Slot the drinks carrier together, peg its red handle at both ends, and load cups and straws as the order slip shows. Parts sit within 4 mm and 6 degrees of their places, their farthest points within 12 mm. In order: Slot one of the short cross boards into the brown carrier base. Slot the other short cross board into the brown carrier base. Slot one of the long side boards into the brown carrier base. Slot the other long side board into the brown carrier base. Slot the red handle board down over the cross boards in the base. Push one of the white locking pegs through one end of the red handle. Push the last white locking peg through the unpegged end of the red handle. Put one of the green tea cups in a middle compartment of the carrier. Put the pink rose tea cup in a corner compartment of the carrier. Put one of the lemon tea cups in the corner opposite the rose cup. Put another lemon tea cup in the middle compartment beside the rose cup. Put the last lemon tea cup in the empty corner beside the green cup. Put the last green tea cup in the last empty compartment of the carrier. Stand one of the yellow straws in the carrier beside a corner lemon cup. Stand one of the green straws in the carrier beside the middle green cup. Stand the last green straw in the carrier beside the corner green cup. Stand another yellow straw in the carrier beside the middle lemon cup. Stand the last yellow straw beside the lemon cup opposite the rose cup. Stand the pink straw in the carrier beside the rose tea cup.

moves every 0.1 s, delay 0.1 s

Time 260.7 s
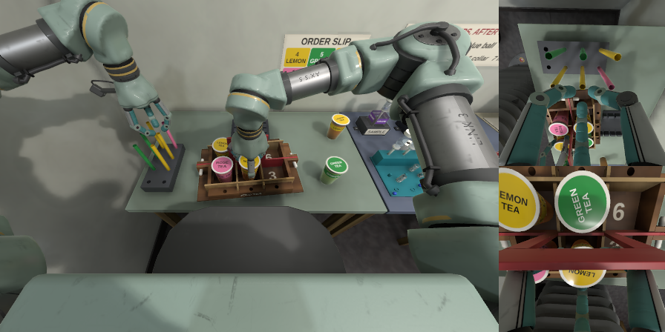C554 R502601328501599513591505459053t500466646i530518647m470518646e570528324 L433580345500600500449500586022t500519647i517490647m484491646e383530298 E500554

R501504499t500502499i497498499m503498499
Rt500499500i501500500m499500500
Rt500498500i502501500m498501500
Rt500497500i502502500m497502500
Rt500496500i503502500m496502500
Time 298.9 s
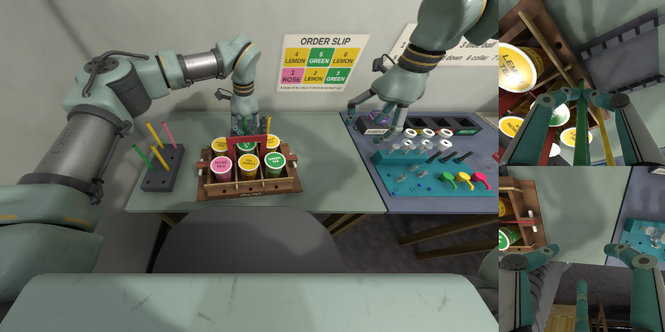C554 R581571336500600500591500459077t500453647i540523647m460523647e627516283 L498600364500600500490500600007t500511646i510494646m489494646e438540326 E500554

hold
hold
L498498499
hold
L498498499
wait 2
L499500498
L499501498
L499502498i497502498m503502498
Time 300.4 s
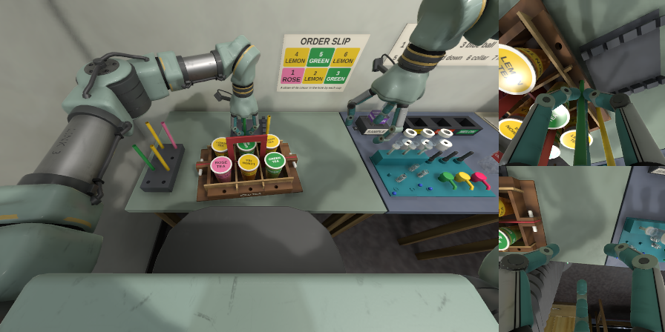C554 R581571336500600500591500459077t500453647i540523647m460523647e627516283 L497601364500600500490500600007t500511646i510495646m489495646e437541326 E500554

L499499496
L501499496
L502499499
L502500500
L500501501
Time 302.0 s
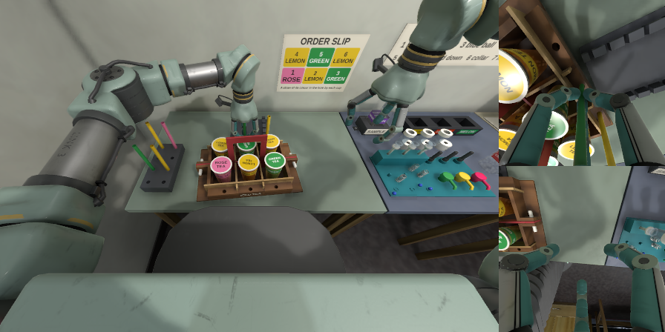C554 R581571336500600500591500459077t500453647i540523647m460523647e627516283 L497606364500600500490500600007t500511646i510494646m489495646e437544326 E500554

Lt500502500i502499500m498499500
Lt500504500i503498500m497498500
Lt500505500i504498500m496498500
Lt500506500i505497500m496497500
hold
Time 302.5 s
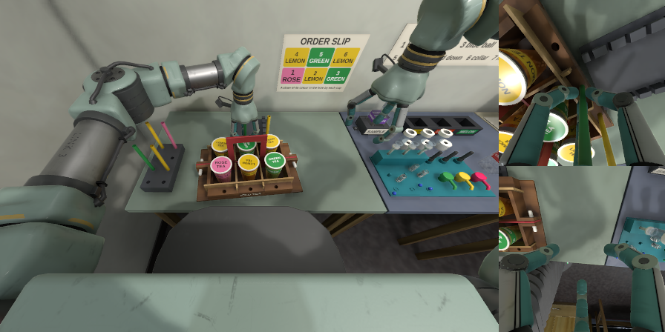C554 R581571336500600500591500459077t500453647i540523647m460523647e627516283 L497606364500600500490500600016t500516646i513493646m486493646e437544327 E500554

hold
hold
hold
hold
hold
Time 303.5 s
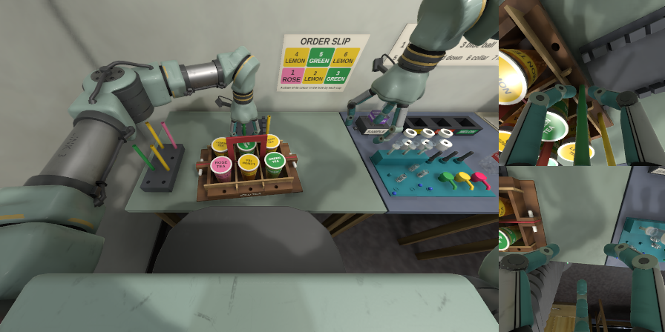C554 R581571336500600500591500459077t500453647i540523647m460523647e627516283 L497606364500600500490500600022t500519646i517491646m484491646e437544327 E500554

L500457498
L500445499e505469497
L499440499
L497438498
L492440496500498500500
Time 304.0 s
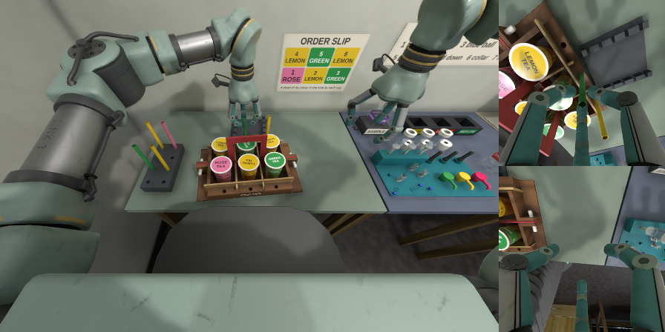C554 R581571336500600500591500459077t500453647i540523647m460523647e627516283 L497584364500600500490500600022t500519646i517491646m484491646e438530325 E500554

L478452491500493500500
L463467485500487500500
L448484479500483500500
L439493476500480500500
L435498474500478500500
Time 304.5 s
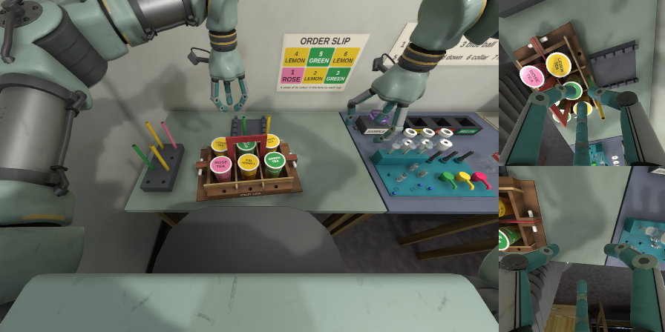C554 R581571336500600500591500459077t500453647i540523647m460523647e627516283 L483571358500600501473500596022t500519646i517491646m484491646e423522320 E500554

L435499474500478500500
L436499474499478500500
L436499473499478500500
L435500474499478500500e446511470
L435500474500478500500
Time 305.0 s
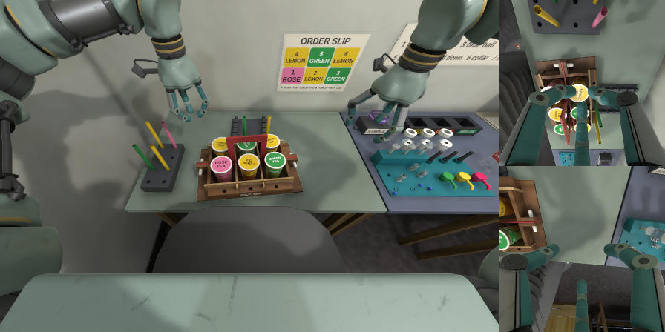C554 R581571336500600500591500459077t500453647i540523647m460523647e628516283 L456571348501600501444500583022t500519646i517491646m484491646e398524309 E500554

L435500474500478500500
L436500474500478500500
L436499474499478501500
L438502475499478501500
L447510478499482501500
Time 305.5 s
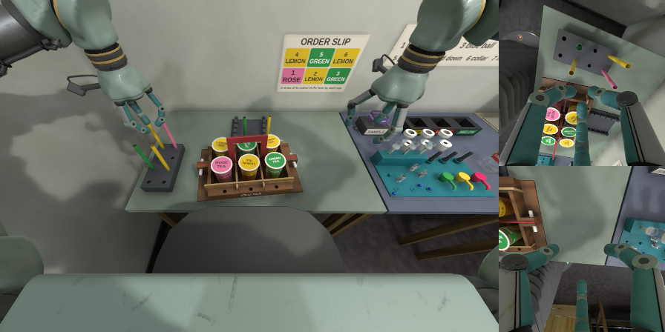C554 R581571336500600500591500459077t500453647i540523647m460523647e628516283 L429571338500600500420500561022t500519646i517491646m484491646e378529292 E500554

L459520483500486500500
L475524489500492500500
L488521495
L497513498
hold
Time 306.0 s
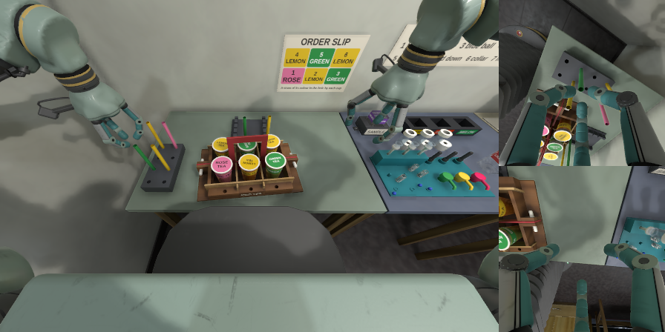C554 R581571337500600500591500459077t500453647i540523647m460523647e628516283 L418579334500600500413500550022t500519646i517491646m484491646e370534283 E500554

hold
hold
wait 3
L502499499
hold
hold
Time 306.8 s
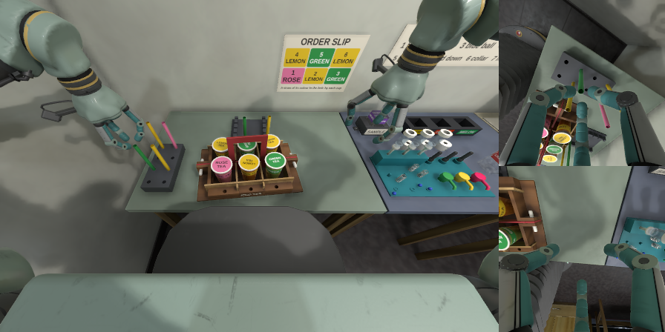C554 R581571336500600500591500459077t500453647i540523647m460523647e628516283 L418580333500600500413500550022t500519646i517491646m484491646e370535283 E500554

hold
hold
L500504499500499500500
L500510499
L499523499
L499534498
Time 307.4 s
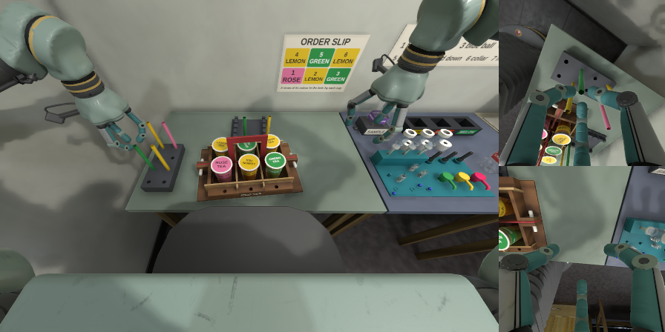C554 R581571336500600500591500459077t500453647i540523647m460523647e628516283 L418583334500600500413500549022t500519646i517491646m484491646e370537283 E500554

L500544498
L500548499
L500547499500500500500
L500542499t500497500i497502500m503501500
L500531499t500496500i496502500m503502500
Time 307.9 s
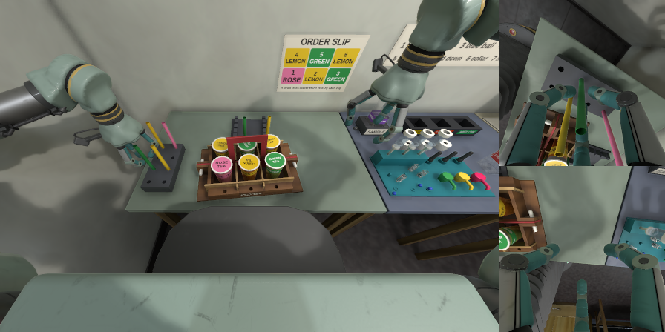C554 R581571336500600500591500459077t500453647i540523647m460523647e628516283 L418603333500600500413500549021t500519646i516491646m484491646e369546283 E500554

L500521499t500496500m503502500
L500510499t500496500i496502500m504502500
Lt500496500i496502500
Lt500498499i497502499m502501499
Lt500497499i495503498m504503498
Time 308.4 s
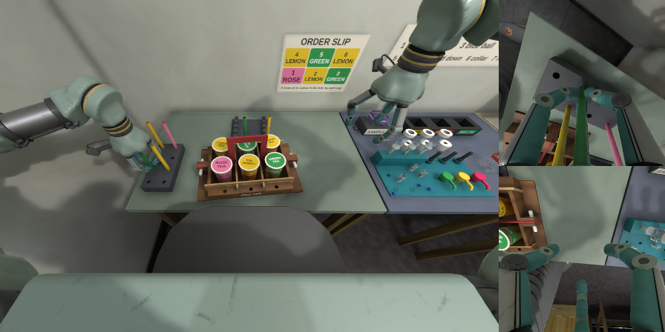C554 R581571336500600500591500459077t500453647i540523647m460523647e628516283 L418609333500600500413500549010t500513646i511494647m488493646e369549283 E500554

Lt500499500i498501499m501501500
Lt500498499i496502498m503502499
Lt500498499
L500498499m504502498
L500492499
L500485499
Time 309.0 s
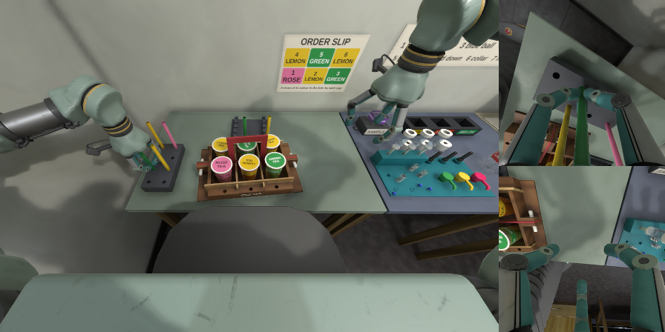C554 R581571336500600500591500459077t500453647i540523647m460523647e628516283 L418608333500600500413500549008t500512646i510494646m489494646e369549283 E500554

L501475499
L501466499
L502455498m503501499
L503445498
L507436495
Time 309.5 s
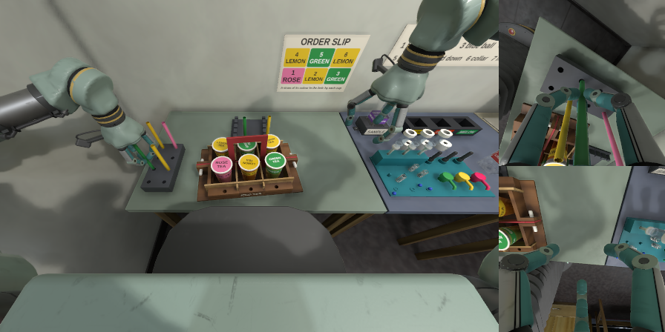C554 R581571336500600500591500459077t500453647i540523647m460523647e628516283 L418596333500600500413500549008t500512646i510494646m490494646e369542283 E500554

L513433491
L524437482
L535447475499499501500
L546467468i497502499
L555486465500498500500e523490527
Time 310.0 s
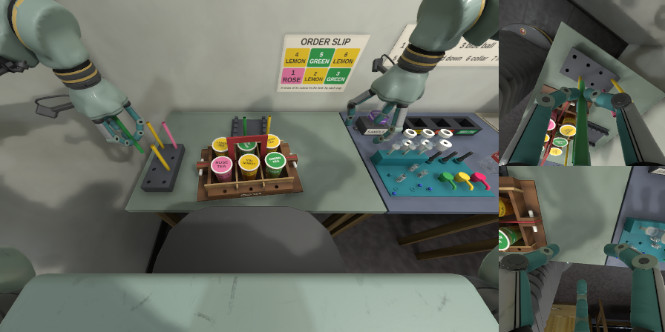C554 R581571336500600500591500459077t500453647i540523647m460523647e628516283 L425573329500600500413500549008t500512646i510494646m490494646e372532286 E500554

L561501467t500498499
L566507472500498499500t500497499i496502498m504502498
L568510479
L571511486
L571511491500498500500t500498499
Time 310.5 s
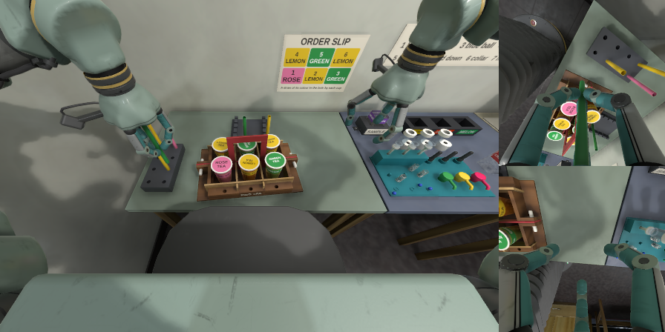C554 R581571337500600500591500459077t500453647i540523647m460523647e628516283 L453572316499600500411499547007t500511646i510495646m490494646e389530305 E500554

L572510494
L571510497500498499500
L571510499
L571511501500498499500
L571510502
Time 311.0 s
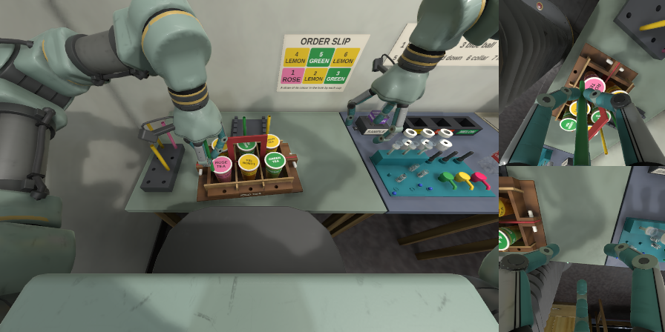C554 R581571336500600500591500459077t500453647i540523647m460523647e627516283 L483576314499600500411499545007t500512646i510495646m490494646e419533322 E500554

L571510501500498499500
L570511501
L567519501500499499500
L561527501501499499500
L546539501
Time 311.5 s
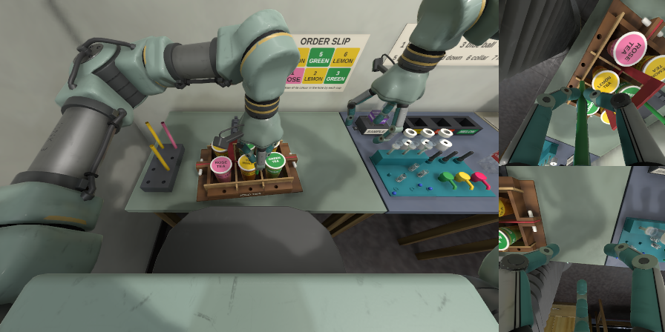C554 R581571336500600500591500459077t500453647i540523647m460523647e627516283 L513582315499600500410500543007t500512646i510495646m490494646e447537327 E500554

L530545500501499499500
L514541500
L504531499
L500516499
L499507498500500500500
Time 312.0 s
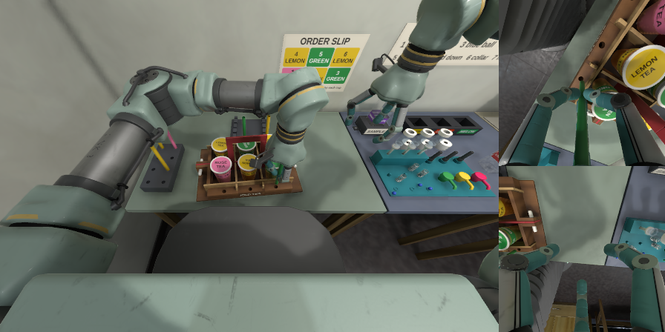C554 R581571336500600500591500459077t500453647i540523647m460523647e627516283 L523598316500600500409500542007t500512646i510495646m490494646e454546327 E500554

hold
hold
hold
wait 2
L498498499
hold
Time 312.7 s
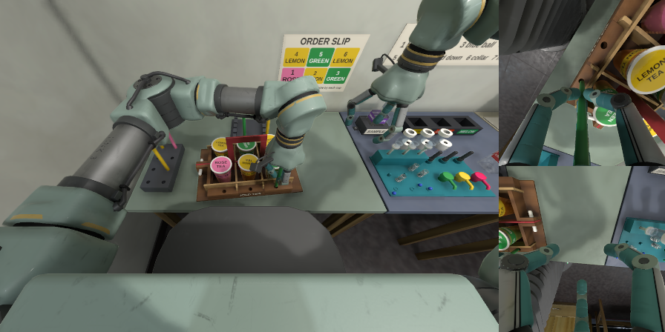C554 R581571336500600500591500459077t500453647i540523647m460523647e627516283 L523600315500600500409500542007t500512646i510495646m490494646e455548327 E500554

hold
L498499499
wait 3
L500500498
L500501497
L500502497
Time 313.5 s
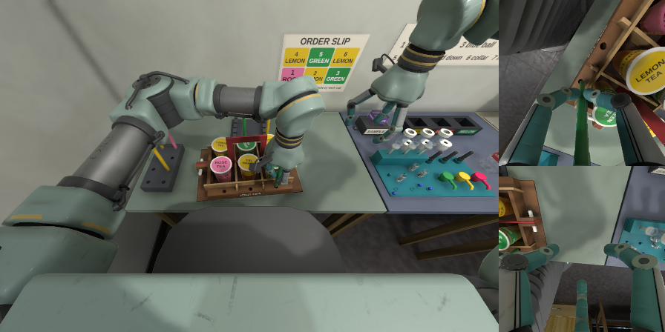C554 R581571336500600500591500459077t500453647i540523647m460523647e627516283 L523600315500600500409500541007t500512646i510495646m490494646e454548327 E500554

L500502498
L499501499
L499501500
L498500499
L498500498
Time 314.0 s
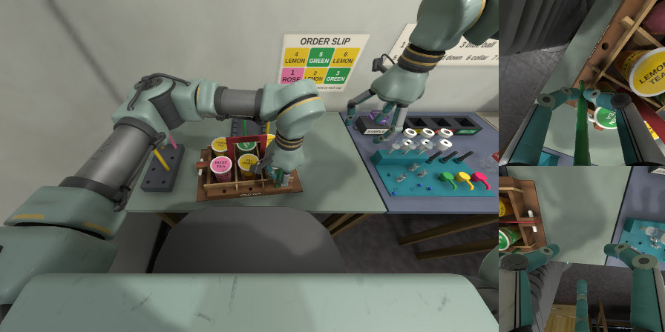C554 R581571336500600500591500459077t500453647i540523647m460523647e627516283 L523601315500600500409500542007t500512646i510495646m490494646e454549327 E500554

L499499497
L501499497i498501499
L502499499
hold
L499500501
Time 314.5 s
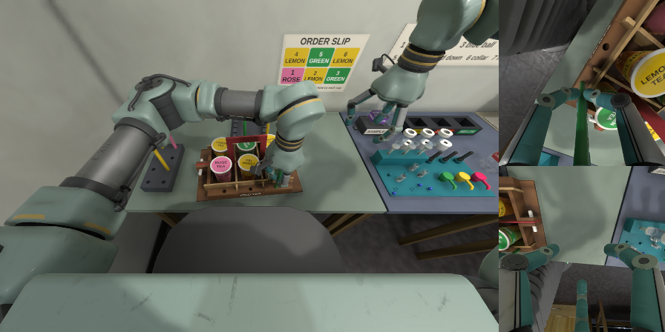C554 R581571336500600500591500459077t500453647i540523647m460523647e627516283 L523601315500600500409500542007t500512646i510495646m490494646e455549327 E500554

L498501500
L497501499
hold
hold
hold
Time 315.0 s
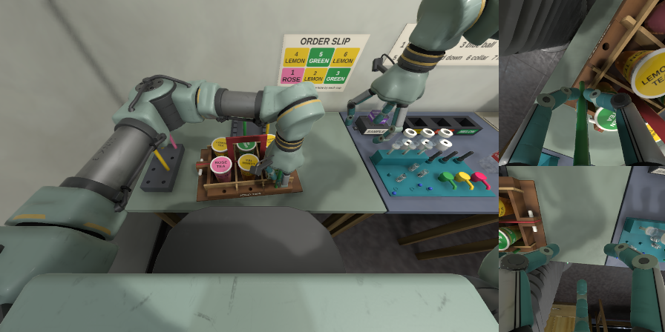C554 R581571336500600500591500459077t500453647i540523647m460523647e627516283 L523602315500600500409500542007t500511646i510495646m490494646e454549327 E500554

hold
hold
L499504499
L499509499
L499513499
